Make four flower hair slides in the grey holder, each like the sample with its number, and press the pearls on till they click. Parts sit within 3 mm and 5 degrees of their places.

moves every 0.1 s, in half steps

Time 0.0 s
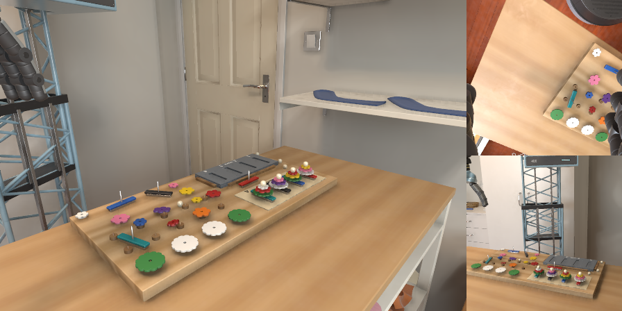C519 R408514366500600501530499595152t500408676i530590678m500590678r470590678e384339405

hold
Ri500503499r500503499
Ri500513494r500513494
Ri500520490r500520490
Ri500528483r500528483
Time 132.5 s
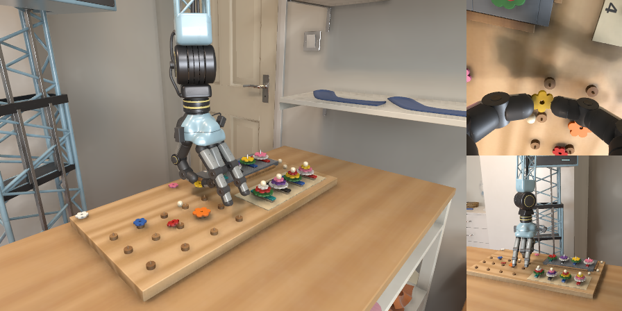C519 R484575427500600501580500440017t500477657i530609669m500517660r470606671e471392444

R546456566500488500500i500497502e527464591
R551462576500486500500
R555468582500486500500
R557474584500484500500
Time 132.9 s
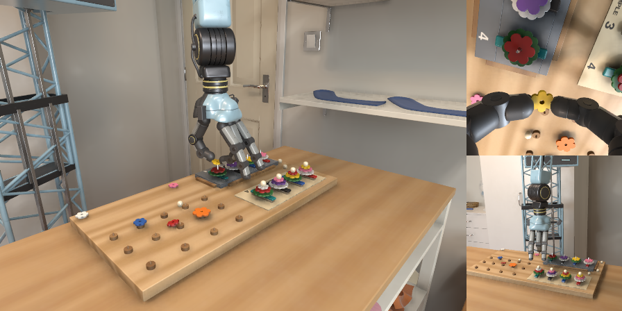C519 R494566443500600501585500448017t500477657i530606671m500517660r470600673e476385464

R561478586500484500500
R561484586500484500500
R559490588500484500500
R559496588500484500500e512516611
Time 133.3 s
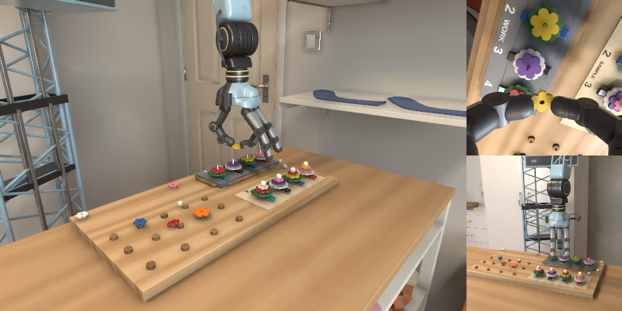C519 R507563461500600501591500459017t500477657i530606671m500517660r470600673e479384486

R561502588500486500500e508522608
R561508588498486500500e505526592
R555516582498486500500e503530578
R545526568500488498500e506542560
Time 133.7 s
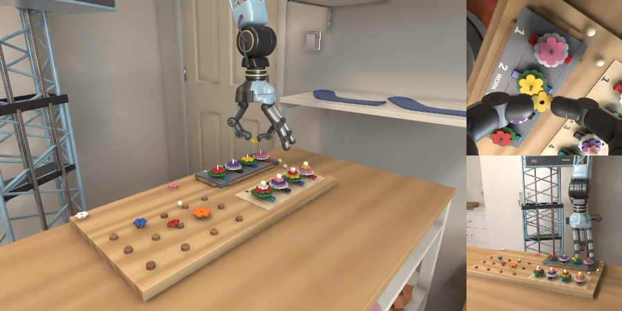C519 R520564480499600501595501469017t500477657i530606671m500517660r470600673e481390507

R534534549500490498500
R521534529
R509526514502498498500
R502514502
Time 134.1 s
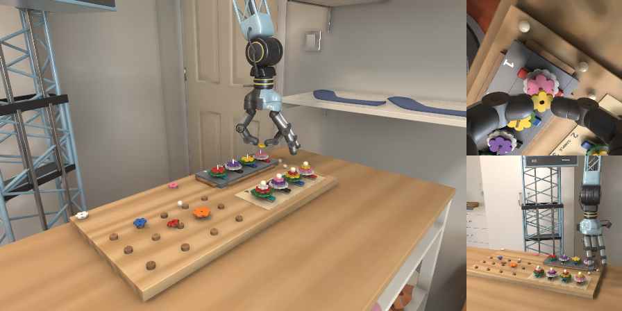C519 R525571488500600501596500473016t500477657i530606671m500517660r470600673e482398514

R500504498
R500500500500500500500
hold
hold
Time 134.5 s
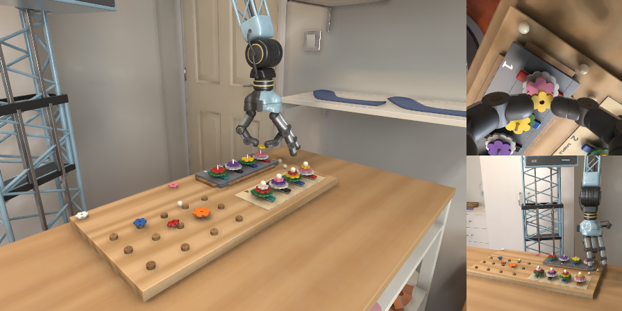C519 R525572488500600501596500474016t500477657i530606671m500517660r470600673e482398513

hold
hold
hold
R500500498
hold
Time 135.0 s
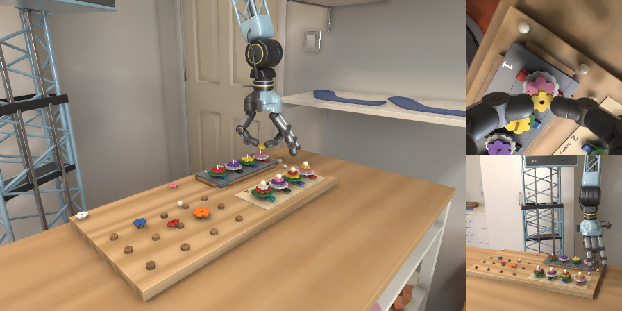C519 R525572488500600501596500473016t500477657i530606671m500517660r470600673e482398513

hold
hold
R496504500496500492500
R494510500493500486500
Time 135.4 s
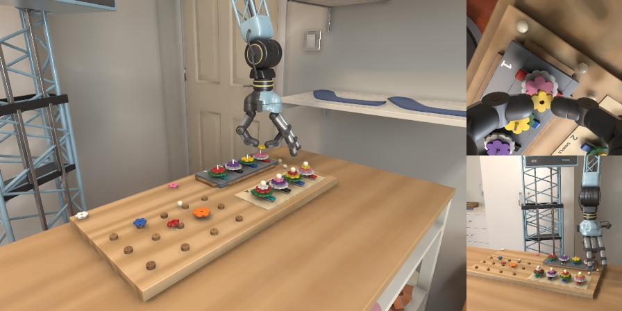C519 R525572488502600500596498473016t500477657i530606671m500517660r470600673e482398512

R494514500494500490500
R498516500
R498516500
R500512498
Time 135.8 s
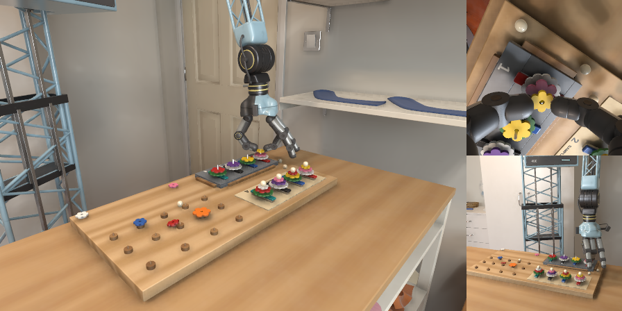C519 R524576488507600498596493474016t500477657i530606671m500517660r470600673e483399510

hold
R500502500
hold
hold
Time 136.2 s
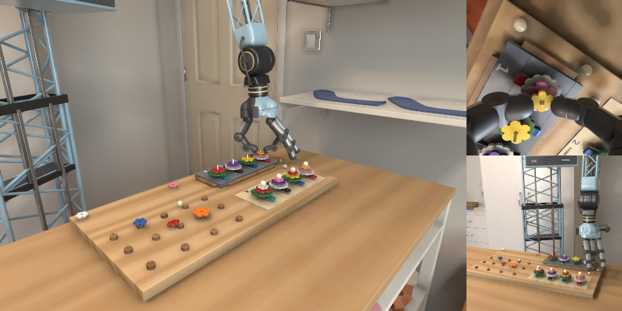C519 R524577488507600498596493474016t500477657i530606671m500517660r470600673e483400509

Rt500502500m500496498
Rt500501500m500499499
Rt500499500m500501500
hold
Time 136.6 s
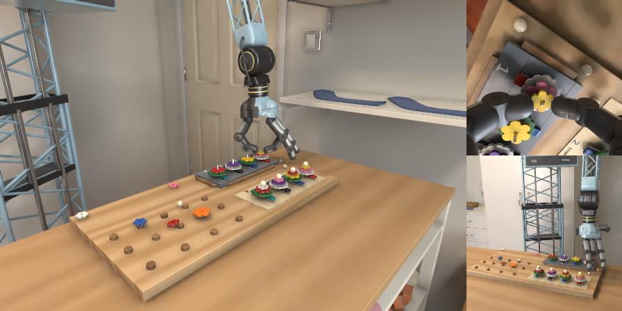C519 R524577488507600498596493474017t500477657i530606671m500517660r470600673e483400509

Rt500498500m500501500
Rt500497500i500504497m500504500r500506497
Rt500494500i500511492m500508500r500515491
Ri500513491m500508500r500518488
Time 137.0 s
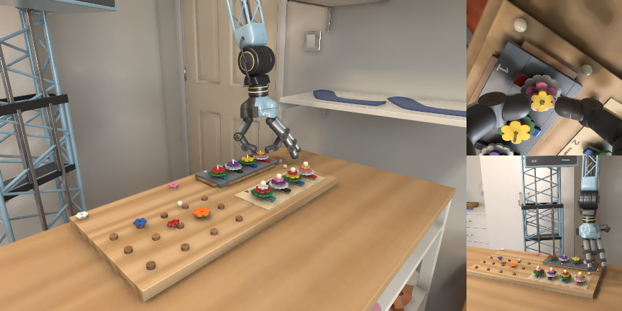C519 R524576488507600498596493474027t500473657i530613667m500523660r470609668e483400509

Rt500497500i500513490r500516489
Ri500508493r500511492
Ri500505495
Ri500503497r500503497
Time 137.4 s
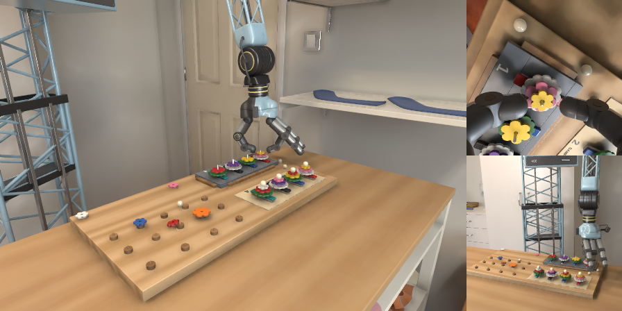C519 R524576488507600498596493474032t500471657i530623658m500526660r470623659e483400509

R498498500r500502498
R498490500t500501501
R498480496500502500500
R489476482500510500500
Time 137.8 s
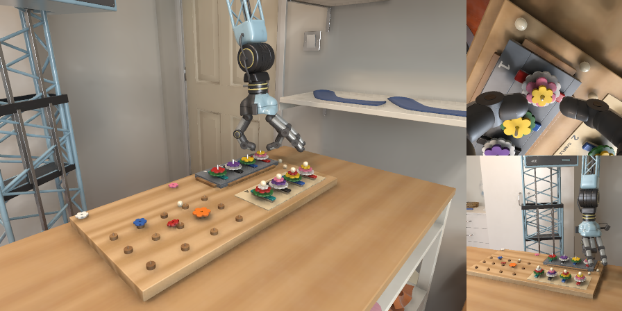C519 R524574487507600497596493472032t500471658i530624657m500526660r470624657e483398509

R477478465500520500500
R470482447500528500500
R462488437500534500500
R462492435500536498500
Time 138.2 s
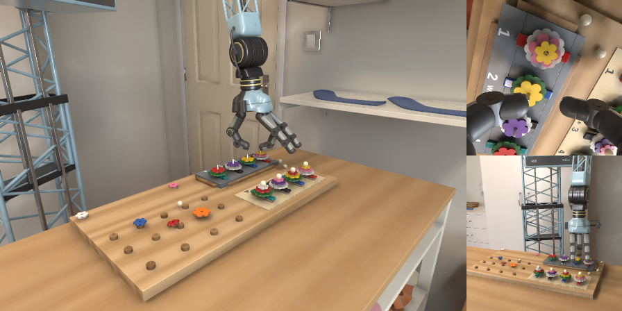C519 R517570475507600496587492451032t500471658i530624657m500526660r470624657e482392502

R460496434500536500500
R459498432500536500500
R461498432498536500500
R461500432498536500500e498496458
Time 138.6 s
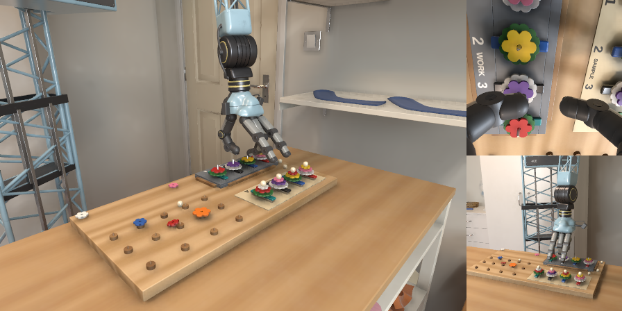C519 R509570461506600493571491430032t500471658i530624657m500526660r470624657e481390489

R462500435500536500500e496496454
R460500434500538500500e494496450
R461502432500538500500e494500450
R461502432498536500500e494502452
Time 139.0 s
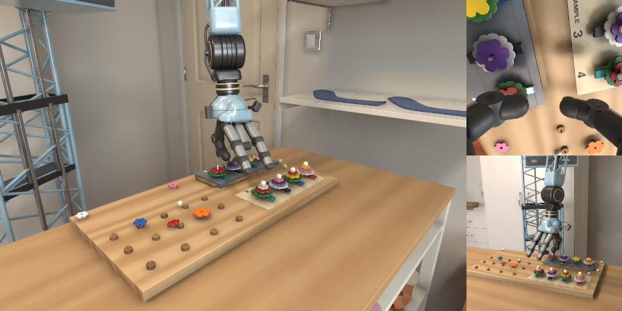C519 R500570446504600492548491413032t500471658i530624657m500526660r470624657e480390478

R460504434498536500500e494504454
R460504434498536500500e494504460
R459504432500536500500e493506462
R460504434500536500500
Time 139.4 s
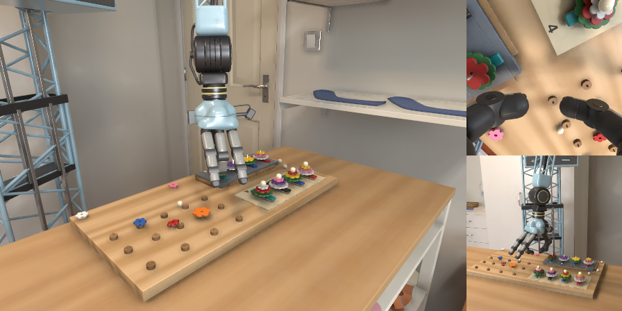C519 R491571432501600491522491403032t500471658i530624657m500526660r470624657e479391468

R460506434498536500500
R460506434498536500500
R460506434498536500500
R463506433498536500500
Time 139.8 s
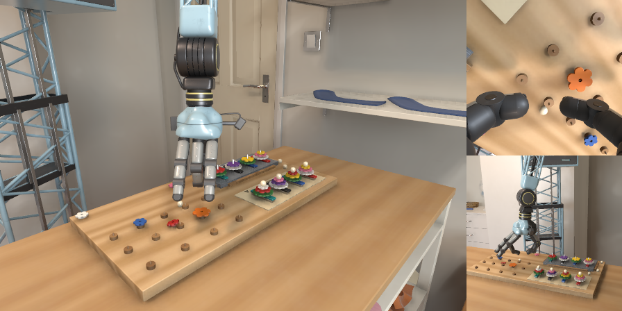C519 R483572418499599490495490401031t500471658i530624657m500526660r470624657e477393461

R462508435498536500500
R460510434498536500500
R460512434498536500500e503534486
R466512439498534500500
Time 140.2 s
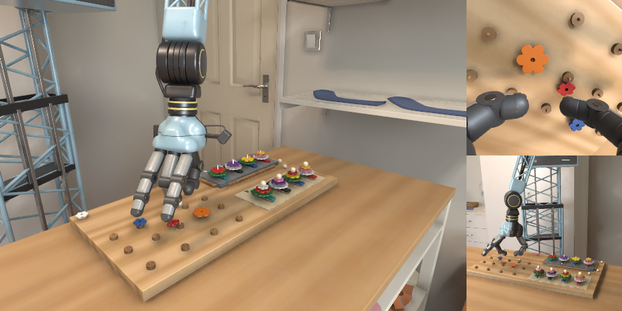C519 R475575403496599490468489406032t500471658i530624657m500526660r470624657e477399457

R470512447498530500500
R477514461500522500500
R485514475500512500500
R492508490498506500500
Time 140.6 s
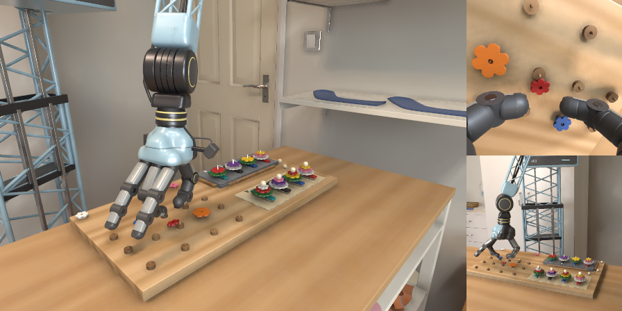C519 R470578396494599491454489412032t500472658i530624657m500526660r470624657e477405453

hold
hold
hold
hold
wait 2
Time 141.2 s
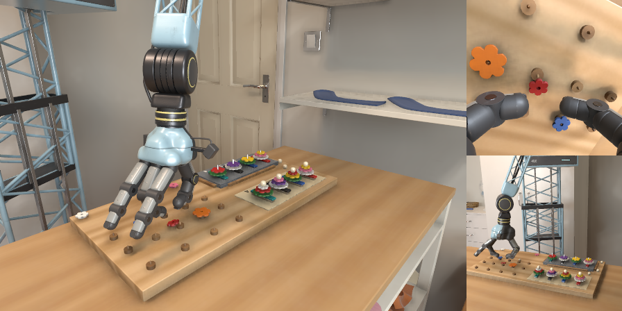C519 R470578396494599490454488412032t500472658i530624657m500526660r470624657e477405453

R502500502
hold
hold
hold
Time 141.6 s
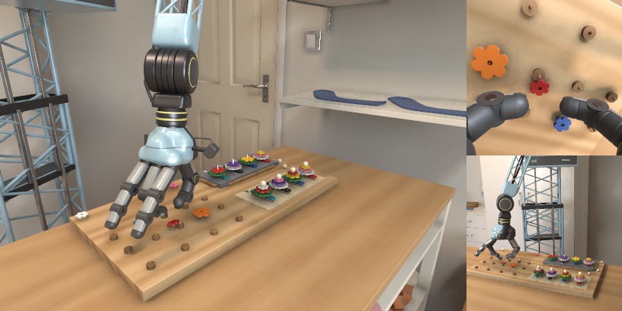C519 R470578396494599490454488412032t500472658i530624657m500526660r470624657e477405453

R500506500
R502514500
R504520500
R502524500
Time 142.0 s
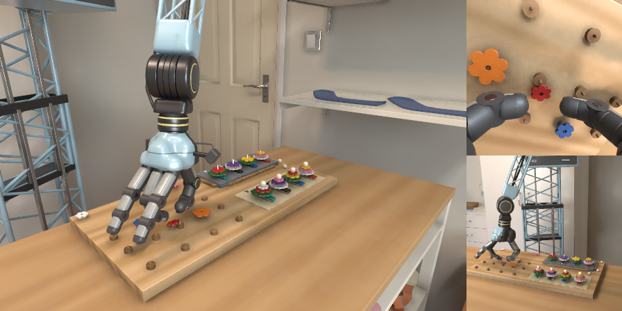C519 R471581396494599490454488412032t500472658i530624657m500526660r470624657e478407453

R500522502500500498500
R500518500
R500514498
R500510500
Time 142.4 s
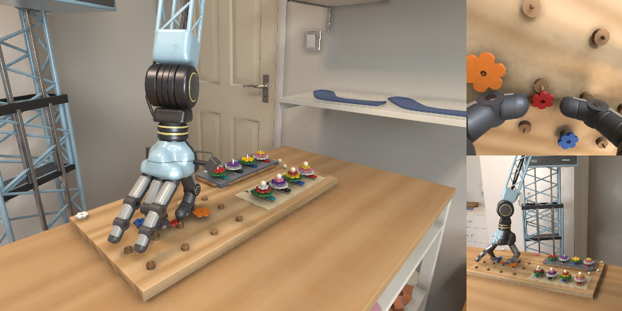C519 R471585396495599490454489412032t500472658i530624657m500526660r470624657e477410450

hold
hold
R498500500
hold
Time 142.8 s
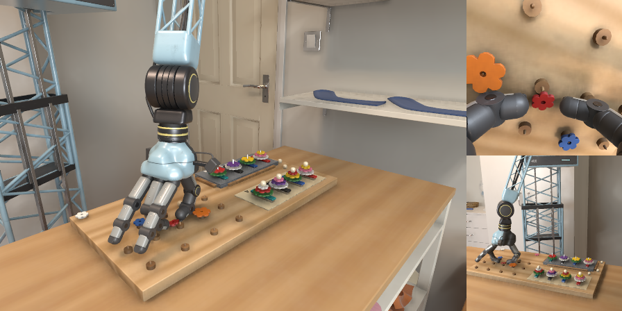C519 R471585396495599490454489412031t500472658i530624657m500526660r470624657e477411450

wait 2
Rt500503500m500497500
Rt500505500m500495500
Rm500495500
Rt500504500m500495500
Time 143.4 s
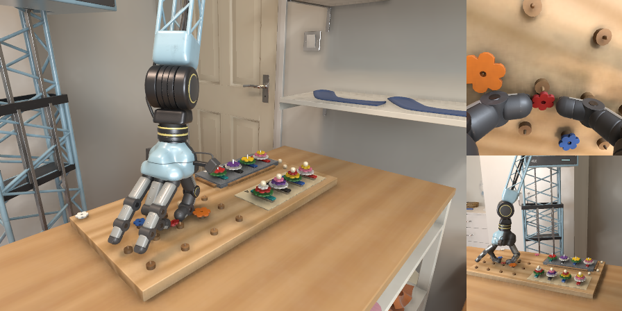C519 R471585396495599490454489412023t500476658i530624657m500522660r470624657e477411450

Rt500503500m500495500
Rt500503500m500495500
Rt500503499m500495500
Rt500499499m500499499
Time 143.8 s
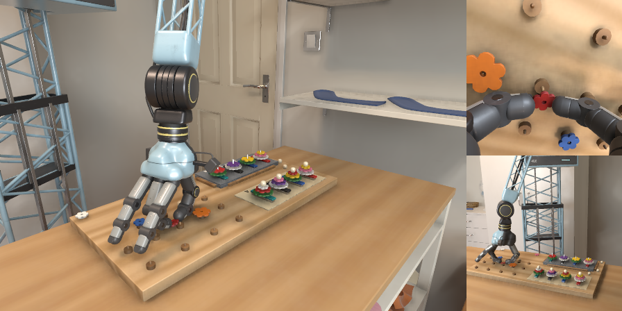C519 R471585396495599490454489412017t500478658i530624657m500518661r470624657e477411450

Rt500501499i500498502m500496498r500498502
Rt500501499i500494505m500495497r500494505
R500494500t500503499i500492506m500495498r500493506
R500484500i500492506m500495498r500492506
